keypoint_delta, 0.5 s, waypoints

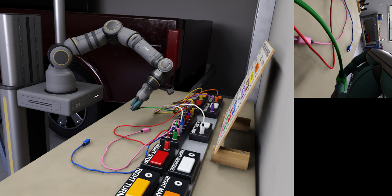R -32 362 1005, -46 87 19, -43 -3 -90, 4, tips 14 27 90, 15 49 92, 6 37 53. Base. Camera 432, 2 29 96, 100 -6 0

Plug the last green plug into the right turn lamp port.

R464442556607530395617522401t502518489i503483487m500500500 B500500500
